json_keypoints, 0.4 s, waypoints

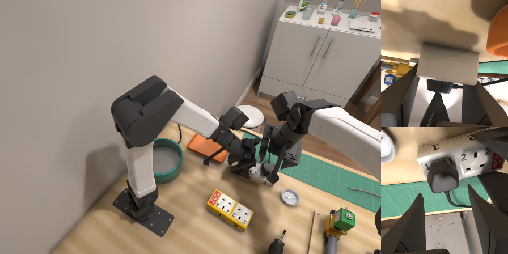R 370 0 884, 27 11 -96, -17 98 6, 64. L 352 68 823, 15 -76 -63, 98 19 0, 60. Camera -90 40 1447, 60 35 -72, 50 -87 0
{"right": {"points": [338.2, -12.5, 998.6, 377.2, -40.8, 880.9, 362.8, 41.6, 886.2]}, "left": {"points": [334.2, 159.2, 898.4, 391.2, 75.1, 823.2, 313.0, 60.1, 822.9]}}

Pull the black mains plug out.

{"right": {"points": [339.8, -11.8, 977.9, 378.9, -41.1, 860.5, 364.2, 41.2, 865.0]}, "left": {"points": [334.2, 159.2, 898.4, 386.3, 74.1, 823.2, 317.9, 61.0, 822.9]}}
